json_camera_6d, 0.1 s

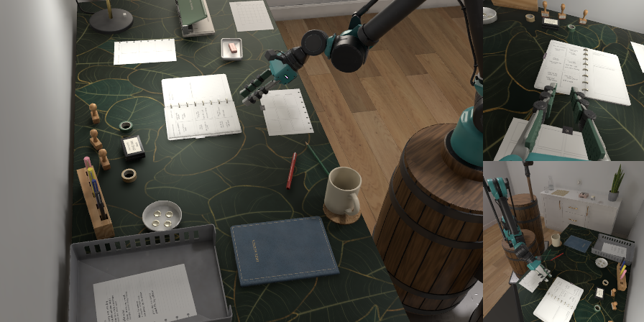R 20 -198 1621, -75 55 37, -18 -71 68, 30. Camera 1109, 3 -69 -72
{"arm": {"position": [0.020, -0.198, 1.621], "rotation": [-0.637, -0.444, -0.630, -0.178, -0.710, 0.681], "gripper": 0.030}}

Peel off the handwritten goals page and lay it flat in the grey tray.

{"arm": {"position": [0.005, -0.182, 1.632], "rotation": [-0.638, -0.444, -0.630, -0.179, -0.710, 0.681], "gripper": 0.030}}
